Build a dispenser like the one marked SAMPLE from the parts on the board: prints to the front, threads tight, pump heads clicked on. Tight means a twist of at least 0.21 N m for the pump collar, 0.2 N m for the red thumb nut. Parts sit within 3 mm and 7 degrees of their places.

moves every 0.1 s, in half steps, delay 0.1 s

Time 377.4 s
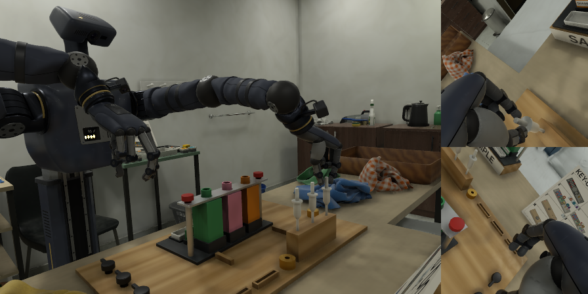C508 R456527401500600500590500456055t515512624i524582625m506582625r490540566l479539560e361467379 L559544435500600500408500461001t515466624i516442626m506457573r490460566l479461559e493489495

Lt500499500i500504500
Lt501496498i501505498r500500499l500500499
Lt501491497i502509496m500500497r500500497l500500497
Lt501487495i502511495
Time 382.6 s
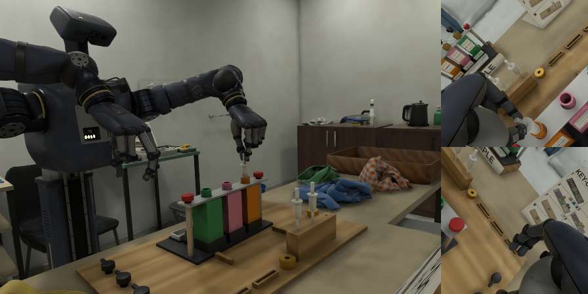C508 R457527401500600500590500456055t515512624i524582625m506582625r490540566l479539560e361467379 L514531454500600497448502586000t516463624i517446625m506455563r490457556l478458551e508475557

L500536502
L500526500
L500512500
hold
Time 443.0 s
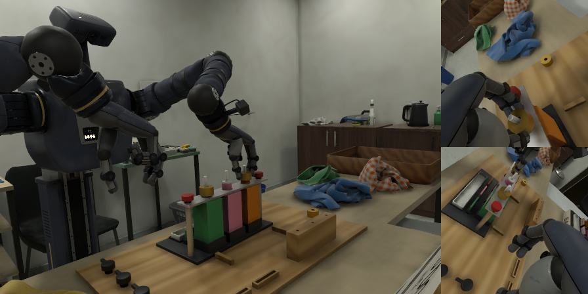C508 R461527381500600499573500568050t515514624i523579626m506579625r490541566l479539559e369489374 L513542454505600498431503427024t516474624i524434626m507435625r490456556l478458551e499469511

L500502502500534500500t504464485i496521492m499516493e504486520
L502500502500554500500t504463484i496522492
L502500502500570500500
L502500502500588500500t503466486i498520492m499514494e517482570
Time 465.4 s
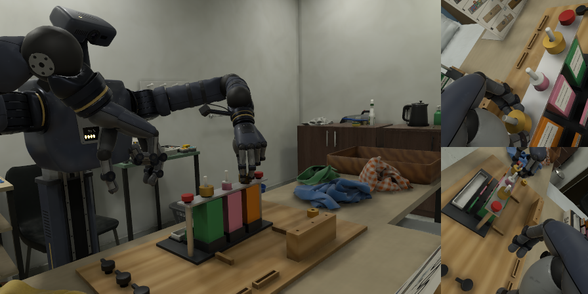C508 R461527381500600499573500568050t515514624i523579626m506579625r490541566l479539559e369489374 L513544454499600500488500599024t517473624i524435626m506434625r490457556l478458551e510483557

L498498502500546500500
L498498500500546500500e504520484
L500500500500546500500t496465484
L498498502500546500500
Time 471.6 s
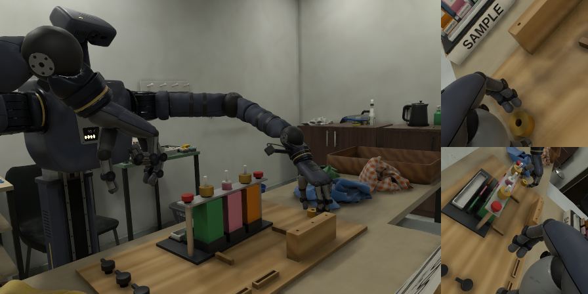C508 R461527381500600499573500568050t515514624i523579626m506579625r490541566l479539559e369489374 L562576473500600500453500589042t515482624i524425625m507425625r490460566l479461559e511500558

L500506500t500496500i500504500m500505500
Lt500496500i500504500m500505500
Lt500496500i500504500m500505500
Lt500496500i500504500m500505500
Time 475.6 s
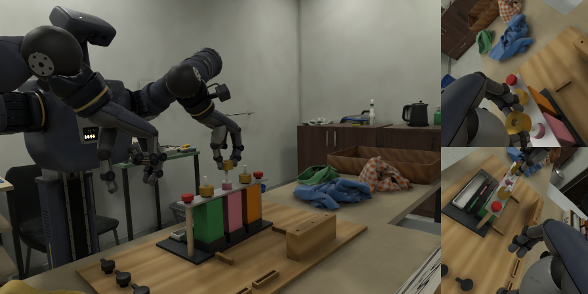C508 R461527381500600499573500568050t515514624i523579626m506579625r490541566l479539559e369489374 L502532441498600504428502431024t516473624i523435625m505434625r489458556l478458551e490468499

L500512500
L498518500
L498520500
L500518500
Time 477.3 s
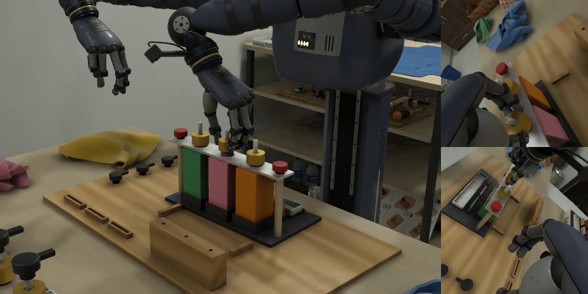C521 R444586570499600500568500427050t515514624i523579626m506579625r490541566l479539559e438548662 L503602529504600503428501570024t514473624i523435625m506434625r490457556l478458551e560533538

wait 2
L500502502500516502500
L500502502500534502500e516482494
L500502502500552500500
L500500502500570500500
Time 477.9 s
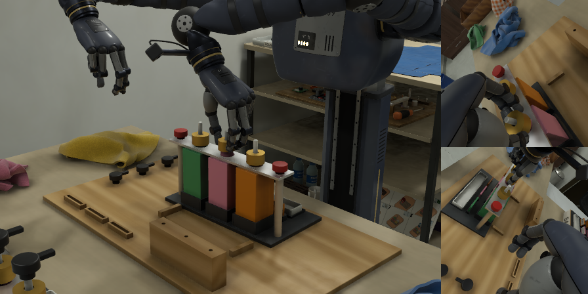C521 R444586570499600500568500427050t515514624i523579626m506579625r490541566l479539559e438548662 L503602529503600502437500578024t514473624i523435625m506434625r490457556l478458551e561532537

L500500502500586500500
L500500502502598500500e568474470
L500500504502602502500
L502500504500604502500e584490466
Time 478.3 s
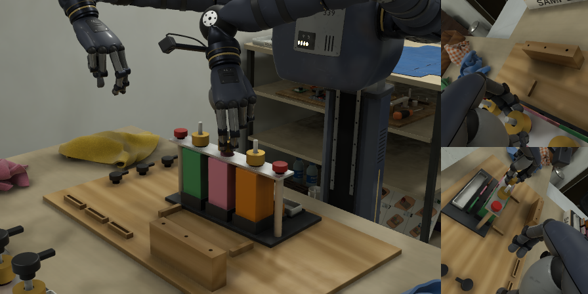C521 R444586570500600500568500427050t515514624i523579626m506579625r490541566l479539559e438548662 L502602529505600500492500600024t514474624i523435625m506434625r490457556l478458551e572527532

L502500504500604502500
L502500504502604500500e590510468
L502500504502604500500
L502500502502602502500e576518478
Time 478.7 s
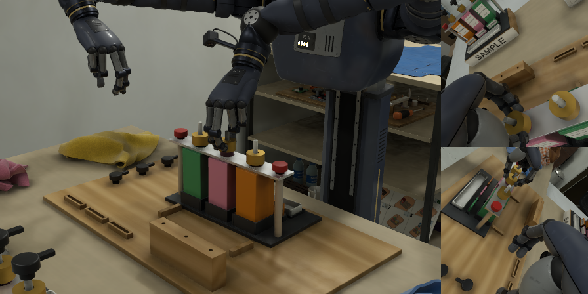C521 R444586570500600500568500427050t515514624i523579626m506579625r490541566l479539559e438548662 L503602530504600497563500577024t514473624i523435625m506434625r490457556l478458551e590526525

L502500502502588502500e556506488
L502500502502574502500
L502500502502568502500
L502500500502566502500e520528490
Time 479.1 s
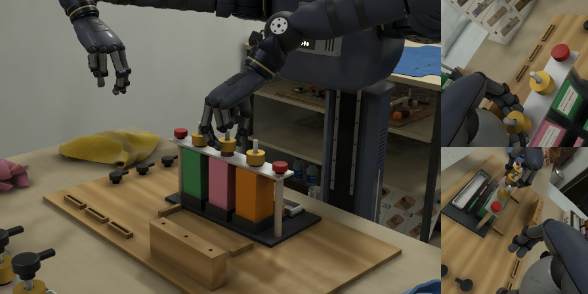C521 R444586570499600500568500427050t515514624i523579626m506579625r490541566l479539559e438548662 L503602530501600496597500523024t514474624i523436625m505434625r490457556l478458551e602529522

L502500500500566500500
L502500500500566500500
L502500500500572500500
L502500500500580500500t504464485m500521489
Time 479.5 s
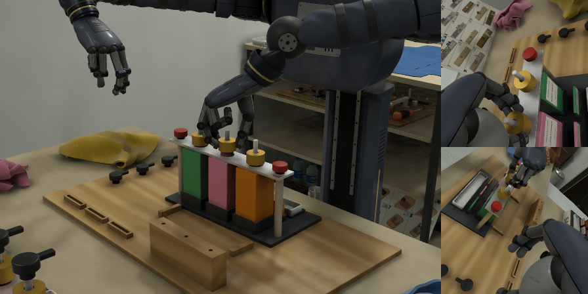C521 R444586570499600500568500427050t515514624i523579626m506579625r490541566l479539559e438548662 L503602530499600497597500475024t514474624i523436625m505434625r490457556l478458551e605538519

L502500500500588500500e456548498
L502500498500596502500
L502500498500602502500
L502500498500606500500e400522522
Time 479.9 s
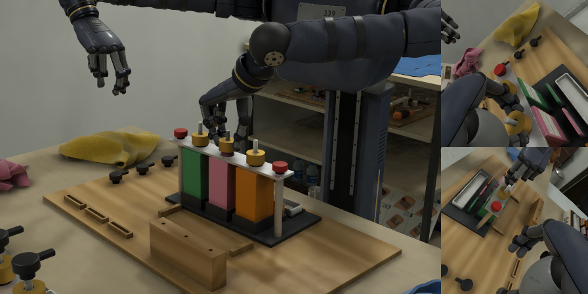C521 R444586570499600500568501427050t515514624i523579626m506579625r490541566l479539559e438548662 L504602530497600498563501423024t514474624i523436625m508434625r490457556l478458551e596549519

L500500498500606500500
L500500498498604500500e394496542
L500500500498596500500
L500500498498580498500
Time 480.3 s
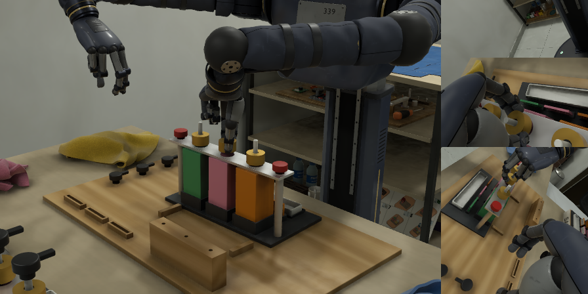C521 R444586569499600500568501427050t515514624i523579626m506579625r490541566l479539559e438548662 L504602529495600502492502400024t514474624i523436625m508434625r490457556l478458551e575553525

L500500498498556498500
L500500500498528498500
hold
L502500500498502500500t505464485i498516494
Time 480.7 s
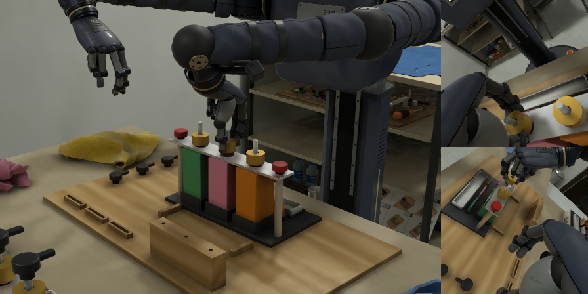C521 R444586570499600500568500427050t515514624i523579626m506579625r490541566l479539559e438548662 L504602529497600504452502412024t515474624i523436625m508434625r490457556l478458551e564553531

hold
hold
hold
L500500500500496498500t502477493i499510497m498513494
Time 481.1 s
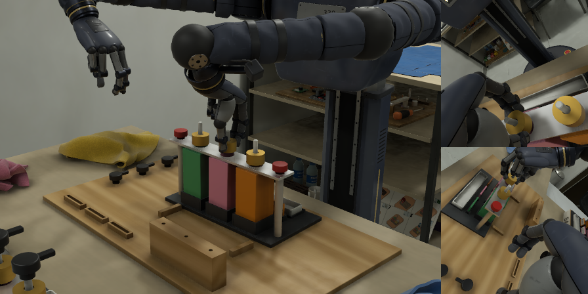C521 R444586570499600500568500427050t515514624i523579626m506579625r490541566l479539559e438548662 L504602529496600503451501413024t516474624i524436625m508434625r490457556l478458551e564553531

L500500500500490498500t500496499i500502499m500503499
L500500500500474500500t500501500i500499500m500499500
L502500500500456500500t500502500i499497500m501498500e540496476
L502500500500428498500t501502500i499496500m500497500
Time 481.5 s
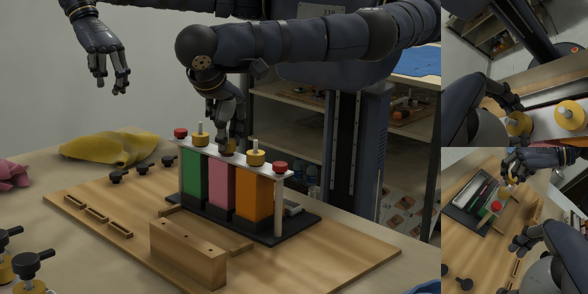C521 R444586570500600500568500427050t515514624i523579626m506579625r490541566l479539559e438548662 L504602529497600502459501409027t515476624i524435625m508433625r490457556l478458551e565553530

L500500502498404496500t501505500i500493500m500494500r500501501l500501501
L500498502500390496500t500507500i500492501m499492500r500500503l500501504e606492458
L500498502500388498500t500504500m499495500r500502506l500501503
L500498502502388498500t500501500m499498500r500501503l501501505
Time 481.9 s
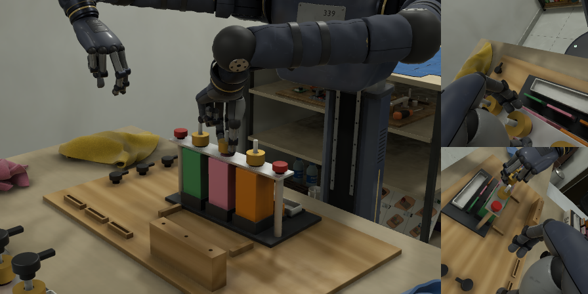C521 R444586570499600500568500427050t515514624i523579626m506579625r490541566l479539559e438548662 L504602529500600499532500405042t515483624i524426625m508425625r490458558l478460554e582552522

L498498502502390500500t500499500i500499500m499500500r500503504l501501504e592466484
L498498500500400502500r500502504l501501504
L500498502500410502500l500500502e550434504
L500500502500420502500l500500501
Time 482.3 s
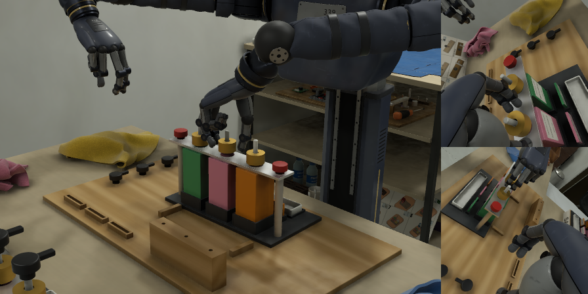C521 R444586570499600500568500427050t515514624i523579626m506579625r490541566l479539559e438548662 L504602530501600500588499453043t515482624i524425626m507425625r490461564l479461559e600545519

L500498500500430502500r500499501e510418520
L500498500500436500500r500499501
L500498500500438500500e484430526
L498500502500438500500e484462516
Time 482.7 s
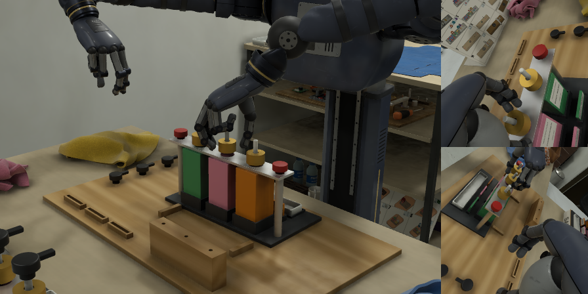C521 R444586570499600500568500427050t515514624i523579626m506579625r490541566l479539559e438548662 L504602530500600500600500497043t515482624i524425626m507425625r490460565l478461559e603529522

L498500502500436500500e484494504
L498498498500434500500e484520494
L498500498500428500500e472526494
L498500498500412500500
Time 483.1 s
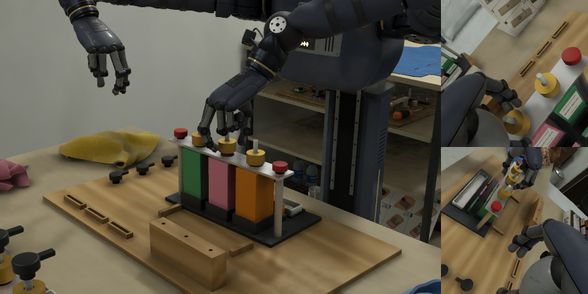C521 R444586570499600500568500427050t515514624i523579626m506579625r490541566l479539559e438548662 L503602530500600500591500542043t515482624i524425626m507425625r490460566l478461559e600526524

L498500500500396500500
L498498500500390498500e406484532
L498500500500388498500
L500500500498388498500
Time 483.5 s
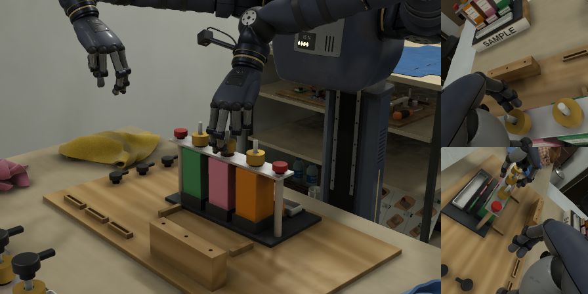C521 R444586570499600500568501427050t515514624i523579626m506579625r490541566l479539559e438548662 L503602530500600501541499591043t515482624i524425626m507425625r490460566l478461559e586526527

L500502500500394498500e412510538
L500500500500414498500
L502500502500440498500
L502500502500470498500
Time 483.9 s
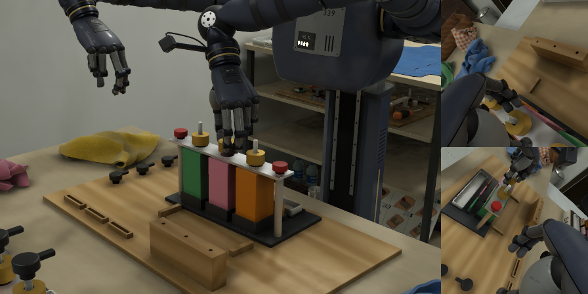C521 R444586570499600500568500427050t515514624i523579626m506579625r490541566l479539559e438548662 L503602529499600500464500593043t515482624i524425626m507425625r490460566l478461559e569527534

hold
hold
hold
Lt500495500i500506500m500505500
L500500498500504500500
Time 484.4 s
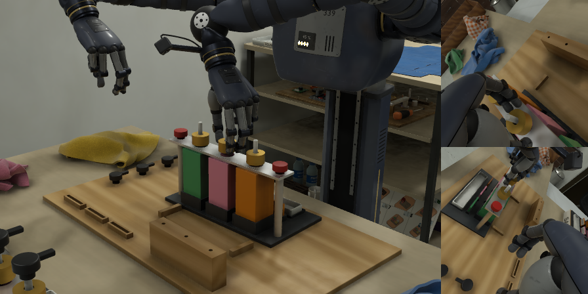C521 R444586570499600500568500427050t515514624i523579626m506579625r490541566l479539559e438548662 L503602529500600500457500590043t515482624i524425626m507425625r490460566l478461559e566528535

L500500498500506500500t500495500i500506500m500505500
Lt500496500i500506500m500505500
L500500500500504500500t500496500i500506500m500505500
L500500500500506500500t500496500i500504500m500505500
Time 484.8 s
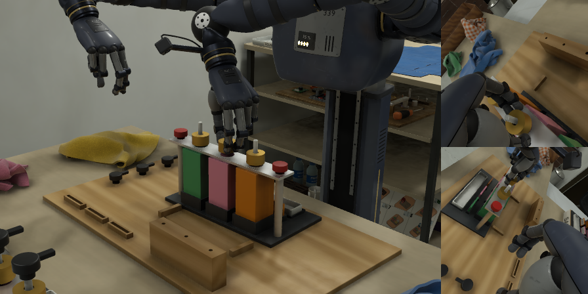C521 R444586570499600500568500427050t515514624i523579626m506579625r490541566l479539559e438548662 L503602529500600500459500591030t515477624i524432626m507431625r490460566l478461559e567528535

Lt500494499i500505499m500502499
L500500502502508500500t501479494i498512496m499509496r500500498l501500498
L500500502502522500500t503465486i497518493m499515493r500500497
L500500502500542500500t504462483i497520492m499517492r500500497l501500497
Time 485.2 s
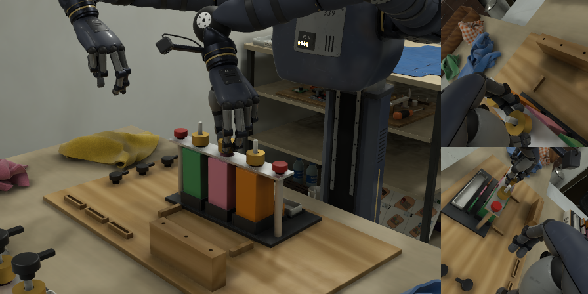C521 R444586570499600500568500427050t515514624i523579626m506579625r490541566l479539559e438548662 L503602529500600500463500593026t516475624i524435626m506433625r490460565l479461559e567528534

L502500500500568502500t504463484i497520493m499519492r500500497e550482480
L502500502500590502500r500500497l501500498
L502500502500600500500t503464484m500519492r500500497l500500498
L502500502500604500500r500500497l500500498e590506464
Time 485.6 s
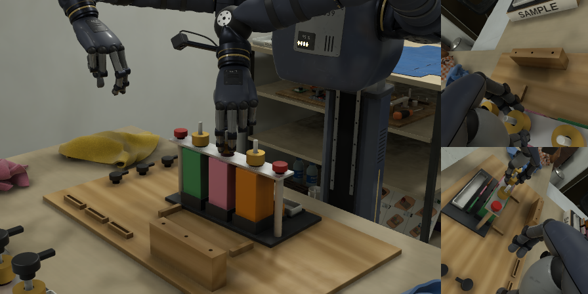C521 R444586570500600500568500427050t515514624i523579626m506579625r490541566l479539559e438548662 L503602529500600500509500600023t517473624i524436625m504434625r490460561l479461556e577526530

L502500502502604502500
L502500502502602502500t501464484i497521492r500499498l500499498e586516474
L502500500502594502500
L502500500500586502500e550506490
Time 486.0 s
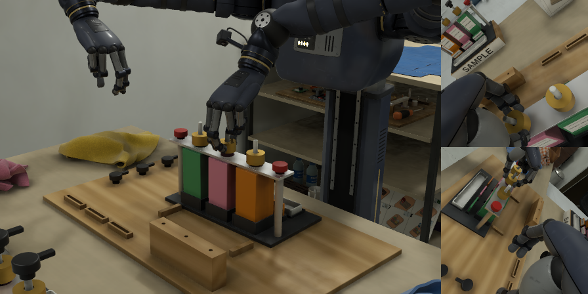C521 R444586570499600500568500427050t515514624i523579626m506579625r490541566l479539559e438548662 L503602530501600500575499567023t517473624i523436626m505434625r490460558l479460553e595528524

L502500500500578502500r500499499l500499499
L502500500502572500500
L500500498502568500500
L500500498500568502500r500499499l500499499e512580480
